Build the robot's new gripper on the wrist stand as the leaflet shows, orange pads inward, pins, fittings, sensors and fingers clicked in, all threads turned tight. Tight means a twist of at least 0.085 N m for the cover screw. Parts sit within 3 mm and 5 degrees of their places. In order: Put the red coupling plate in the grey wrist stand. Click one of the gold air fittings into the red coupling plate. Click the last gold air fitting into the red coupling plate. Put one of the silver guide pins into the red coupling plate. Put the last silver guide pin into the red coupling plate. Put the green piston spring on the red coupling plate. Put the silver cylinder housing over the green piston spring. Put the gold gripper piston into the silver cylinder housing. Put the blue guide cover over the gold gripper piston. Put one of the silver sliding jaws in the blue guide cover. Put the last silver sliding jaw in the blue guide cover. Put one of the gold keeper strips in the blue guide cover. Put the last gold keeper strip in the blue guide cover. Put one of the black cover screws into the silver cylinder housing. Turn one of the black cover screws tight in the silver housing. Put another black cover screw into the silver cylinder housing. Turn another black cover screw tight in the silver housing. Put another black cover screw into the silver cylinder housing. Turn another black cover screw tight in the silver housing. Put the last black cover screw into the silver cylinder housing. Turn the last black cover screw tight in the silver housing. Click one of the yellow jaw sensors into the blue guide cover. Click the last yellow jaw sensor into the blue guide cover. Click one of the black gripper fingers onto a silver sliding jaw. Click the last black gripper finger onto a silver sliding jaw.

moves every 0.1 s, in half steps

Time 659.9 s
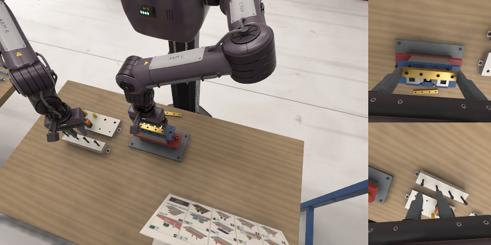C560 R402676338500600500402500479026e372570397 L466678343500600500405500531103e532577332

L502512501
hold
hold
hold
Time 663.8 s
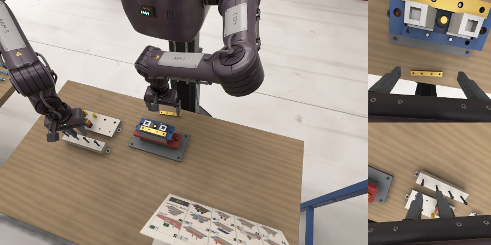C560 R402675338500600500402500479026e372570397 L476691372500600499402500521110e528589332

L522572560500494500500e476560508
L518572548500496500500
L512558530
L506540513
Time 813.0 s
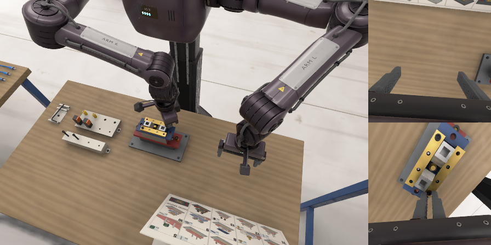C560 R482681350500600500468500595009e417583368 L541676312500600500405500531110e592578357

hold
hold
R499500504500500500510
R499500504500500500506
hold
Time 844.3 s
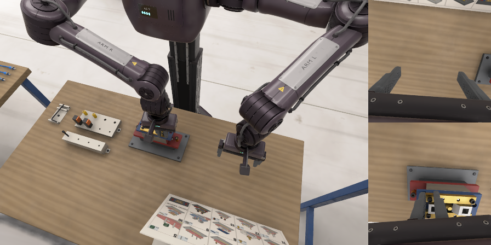C560 R477681338499600500400499507015e418579368 L541676312500600500405500531110e592577357

R505498504501392498500
R502498505501400498485
R500498504500440500500
R499498502498480499500
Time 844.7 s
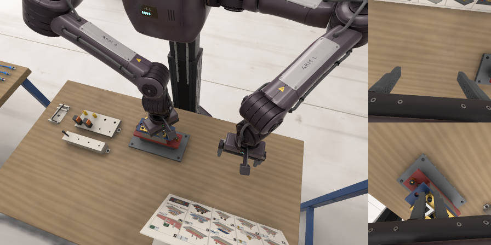C560 R478681339499600500418500443015e421573369 L541676312500600500405500531110e592577357

hold
hold
hold
R497498503500508500500
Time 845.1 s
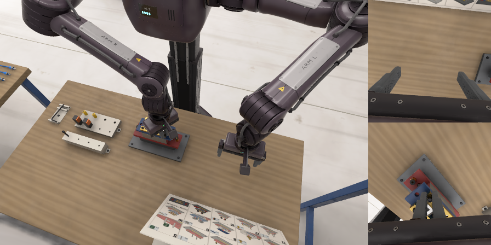C560 R478681339500600500419500441009e421573369 L541676312500600500405500531110e592577357

R495498502500546500500
R493498502500588500500e490524498
R493498502500604500500
R492498503500606500500
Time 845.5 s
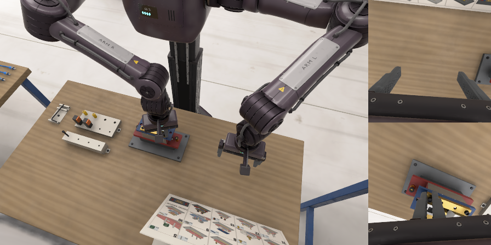C560 R478681338500600500400500493009e418578369 L541676312500600500405500531110e592577357

R493498506500606500500
R493498506500598500510
R496498505500560500506
R499498504500522500500
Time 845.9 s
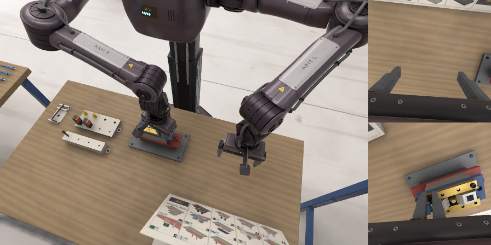C560 R476681339500600500418500557009e415584369 L541676312500600500405500531110e592577357

R499498504
hold
hold
R499500502500490500500
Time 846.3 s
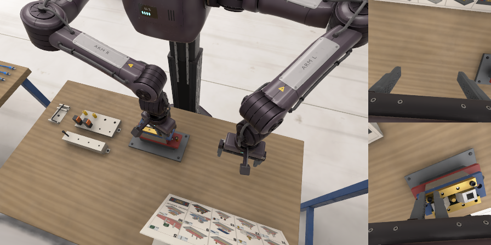C560 R476681339500600500419500558015e414584369 L541676312500600500405500531110e592577357

R501500503500452500500
R504498501500414500500e520468497
R506496502500398500500
R506498502500394500500
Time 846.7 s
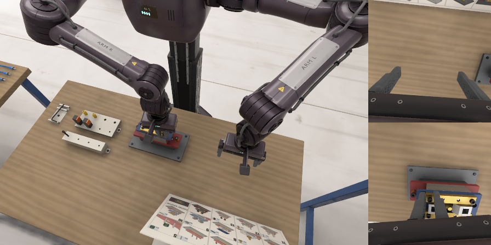C560 R477681338500600500400500507015e418579368 L541676312500600500405500531110e592577357

R505498504500392500500
R502498505501400498485
R500498504501440498500
R499498502498480499500
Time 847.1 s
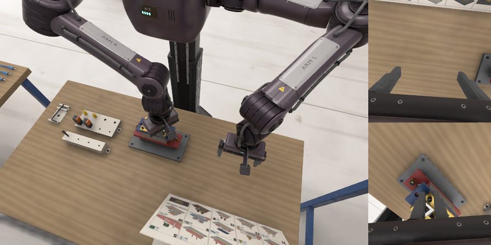C560 R478681339500600500418500443014e421573369 L541676312500600500405500531110e592577357

hold
hold
hold
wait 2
R495500502500546500500
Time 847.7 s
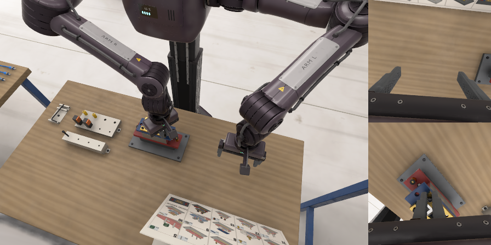C560 R478681339500600500419500442009e421573369 L541676312500600500405500531110e592577357

R493500502500592500500
R493500502500606500500
R492500503500606500500e487532499
R492500503500606500500
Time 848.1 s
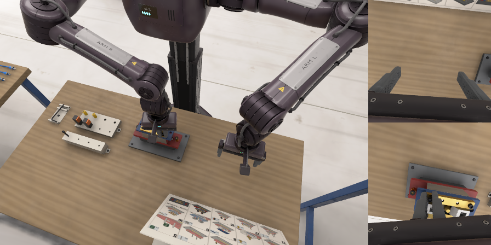C560 R477681338500600500401500514009e417580368 L541676312500600500405500531110e592577357

R493500506500600500510
R496500505500562500506
hold
R499498504500502500500
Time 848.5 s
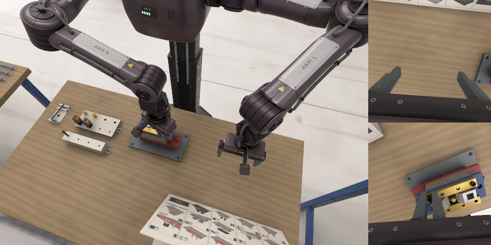C560 R476681339500600500418500558013e414585369 L541676312500600500405500531110e592577357

hold
hold
R499500502500492500500
R501500503500454500500
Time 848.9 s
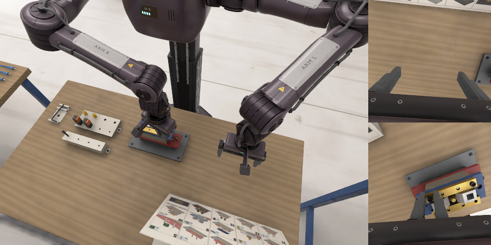C560 R476681339500600500417500556015e415584369 L541676312500600500405500531110e592577357

R504498501500414500500e520468497
R504496501498396499500
R506498502500394500500
R505498504500394500500
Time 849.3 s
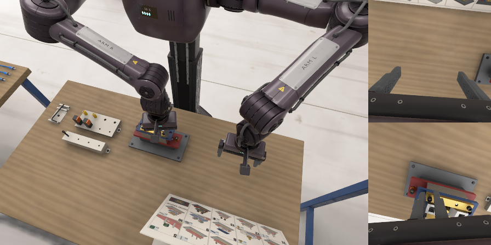C560 R478681338500600500401500486015e419577368 L541676312500600500405500531110e592577357

R503498503500400500485
R500498504500438500500
hold
R499498504501498498500
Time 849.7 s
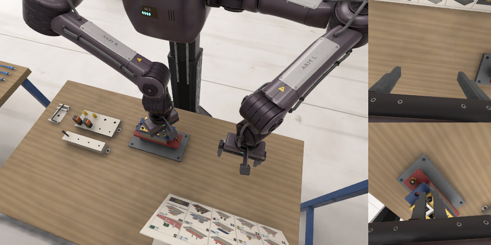C560 R478681339499600500419500442012e421573369 L541676312500600500405500531110e592577357

hold
hold
R499498502500508500500
R496498500500546500500
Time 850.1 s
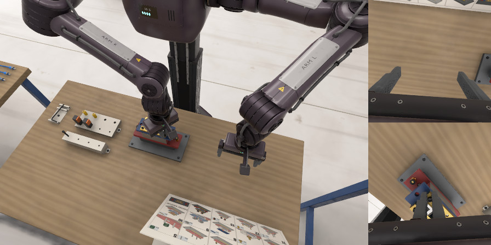C560 R478681339500600501417500444008e421574369 L541676312500600500405500531110e592577357

R494498500498586499500
R493498502497604501500
R492498503500606500500e487530499
R492498503500606500500
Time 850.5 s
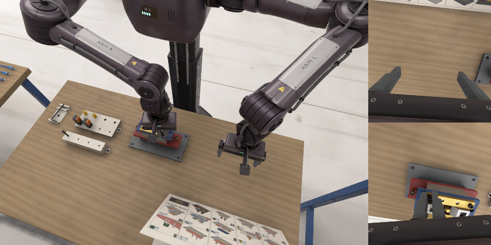C560 R477681338500600500401500513008e417580369 L541676312500600500405500531110e592577357

R494498504500600500510e496518500
R496498505500562500506
hold
hold
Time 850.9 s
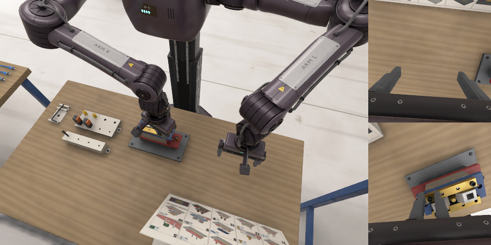C560 R476681339500600500419500558018e415583369 L541676312500600500405500531110e592576357

R499500502500492500500
R501500503500454500500
R504498501500414500500
R504496501500396500500
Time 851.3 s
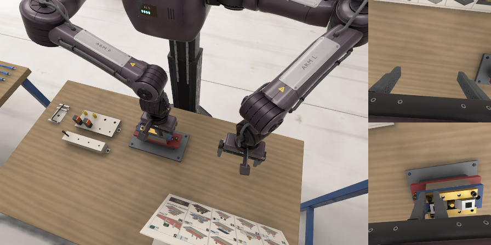C560 R477681338500600500404500527014e417580368 L541676312500600500405500531110e592576357

R503498503500392500500e523462501
R505500504500392500500
R504498506500402500486
R502496505498440499500
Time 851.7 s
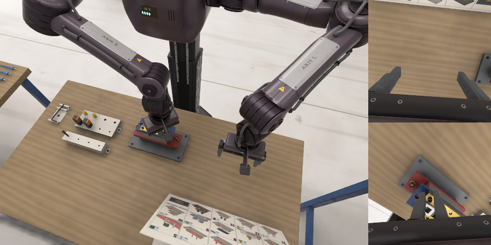C560 R478681339500600500414500449014e422572369 L541676312500600500405500531110e592577357

R499498504498480499500
hold
hold
hold
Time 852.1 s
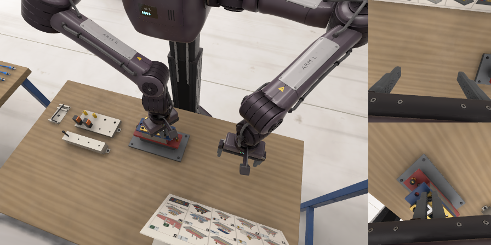C560 R478681339500600499419500442008e422571369 L541676312500600500405500531110e592577357

R497500501500508500500
R496500500500546500500
R494500500500586500500
R493500502500604500500
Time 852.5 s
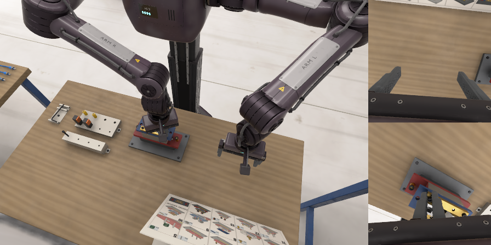C560 R478681338500600500402500483008e420575369 L541676312500600500405500531110e592577357

R492500503500606500500
R492500503498606499500e483532500
R494500504498600499510
R496500505500562500506
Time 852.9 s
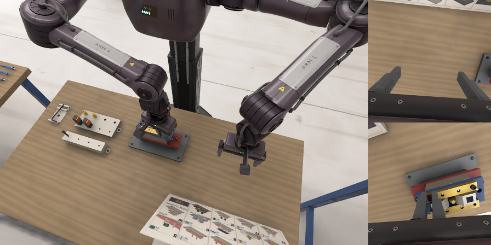C560 R477681339500600500416500555008e415582369 L541676312500600500405500531110e592577357

R497500503500520500500
hold
hold
hold
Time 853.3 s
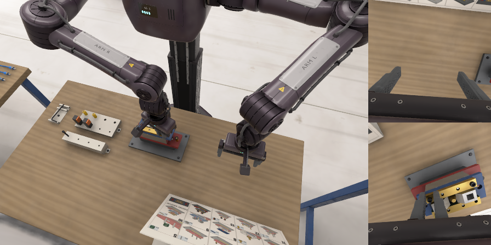C560 R476681339500600500418500558014e415583369 L541676312500600500405500531110e592577357

R500498504500492500500
R501498503500454500500
R504498501500414500500
R506498502500396500500e524466499
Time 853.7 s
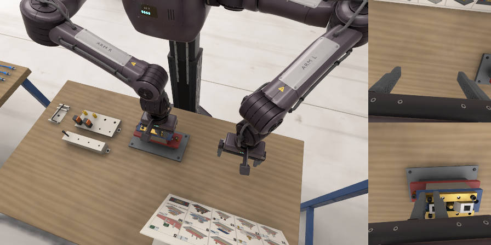C560 R477681338500600500401500517014e417580368 L541676312500600500405500531110e592577357

R506498502500392500500
R505496504500394500500
R503498503500402500486
R500500504500438500500
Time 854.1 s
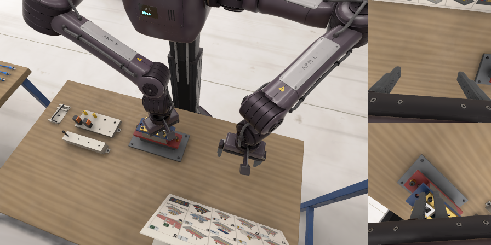C560 R478681339499600500417499445014e422573369 L541676312500600500405500531110e592577357

hold
R499498504501498498500
hold
hold
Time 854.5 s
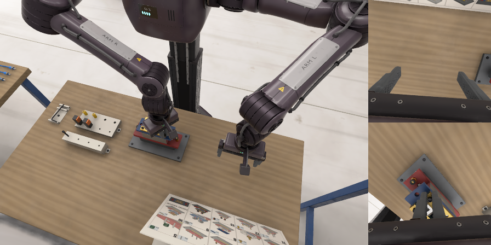C560 R478681339500600500419500442009e422572369 L541676312500600500405500531110e592577357

R497498503500508500500
R495498502500546500500
R493498502500586500500
R493498502500604500500e488530497
